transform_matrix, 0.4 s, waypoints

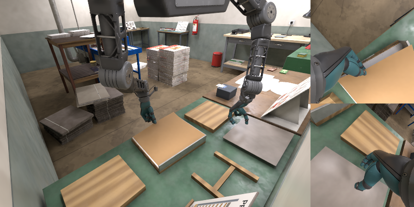R -170 -354 874, -45 -1 -89, 89 2 -45, 60, tips 15 9 124, 24 84 126, 6 85 125, -10 40 66. L 157 28 886, -83 7 -56, -56 -4 83, 0, tips 15 -39 126, 17 -53 126, 6 -44 66, -10 -41 59. Base. Camera -438 484 1465, 67 -53 -51, -64 -77 -4
right matrix: -0.027 0.891 -0.454 -0.170 1.000 0.024 -0.012 -0.354 0.001 -0.454 -0.891 0.874; gripper: 0.060; thumb: 0.015 0.009 0.124; index: 0.024 0.084 0.126; middle: 0.006 0.085 0.125; ring: -0.010 0.040 0.066
left matrix: -0.037 -0.561 -0.827 0.157 -0.997 -0.036 0.069 0.028 -0.068 0.827 -0.558 0.886; gripper: 0.000; thumb: 0.015 -0.039 0.126; index: 0.017 -0.053 0.126; middle: 0.006 -0.044 0.066; ring: -0.010 -0.041 0.059
base: 0.000 0.000 0.000

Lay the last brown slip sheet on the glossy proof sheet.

right matrix: -0.027 0.891 -0.454 -0.170 1.000 0.025 -0.011 -0.354 0.001 -0.454 -0.891 0.874; index: 0.024 0.085 0.126; middle: 0.006 0.084 0.125
left matrix: -0.035 -0.567 -0.823 0.156 -0.997 -0.036 0.067 0.027 -0.068 0.823 -0.564 0.876; thumb: 0.016 -0.050 0.122; index: 0.018 -0.044 0.123
